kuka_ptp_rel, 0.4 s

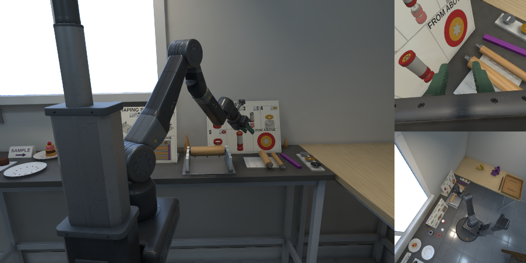R joints 31 48 85 -88 13 -86, 650 -414 154, 49 -56 -67, -70 -71 8, 38. Torso joints 480. Base. Camera -648 -303 496, 96 12 -26, 12 -99 -2

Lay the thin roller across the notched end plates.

PTP_REL {A1 9.75, A2 3.75, A3 -5.20, A4 -0.06, A5 -21.45, A6 -12.80}
